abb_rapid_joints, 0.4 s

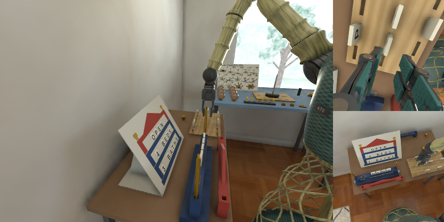R joints 147 29 -5 128 -45 -22 -59, 543 -351 114, 0 10 -99, -99 15 2, 30. Torso joints 614. Camera 671 581 515, 13 -91 -39, -99 -13 -2
MoveAbsJ [147.4,28.6,-4.9,128.4,-44.9,-22.3,-58.6], vmax, fine, tool0;
g_MoveTo 30.2;
Set_torso [614.1];

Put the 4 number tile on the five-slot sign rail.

MoveAbsJ [143.4,28.6,-6.1,127.0,-46.3,-18.6,-58.5], vmax, fine, tool0;
